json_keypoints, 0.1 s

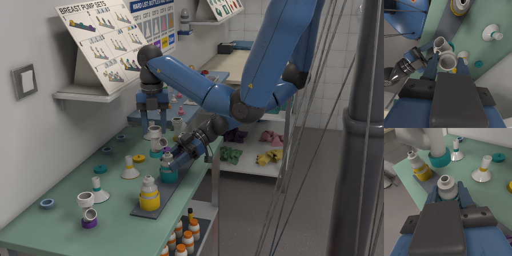R 467 76 887, 57 73 -38, 79 -61 1, 47. L 492 116 1024, 0 0 -100, 95 31 0, 46. Base. Camera 44 1126 1485, 28 -88 -39, -95 -30 -2
{"right": {"points": [398.7, -11.1, 932.8, 440.2, 96.8, 886.6, 493.1, 56.0, 887.0]}, "left": {"points": [491.2, 115.4, 1143.7, 522.9, 126.2, 1023.9, 460.2, 105.5, 1023.6]}, "base": [0.0, 0.0, 0.000]}

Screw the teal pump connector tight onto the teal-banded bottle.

{"right": {"points": [398.5, -10.9, 931.9, 443.7, 94.0, 885.2, 488.8, 59.2, 885.5]}, "left": {"points": [489.8, 110.6, 1144.8, 516.5, 119.2, 1024.9, 463.4, 101.2, 1024.8]}, "base": [-0.1, 0.1, 0.000]}
